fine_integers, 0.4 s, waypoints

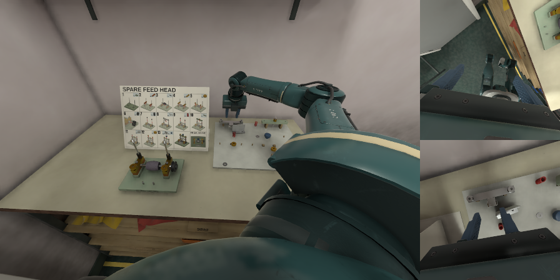R 504 -587 950, 23 -22 -95, -71 -70 -1, 43. L 305 177 1164, 0 0 -100, 0 -100 0, 110. Base. Head -42 40. Camera 93 -57 1330, 57 -51 -64, -67 -74 0
50416,-58679,94957,27567,-11490,4569,4291,30506,17737,116448,31397,34,19,11000,0,0,0,-7348,6970

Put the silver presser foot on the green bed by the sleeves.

51543,-60550,88585,27498,-11480,4725,4291,30501,17733,116453,31400,35,11,11000,-11,-11,-4,-7322,6977
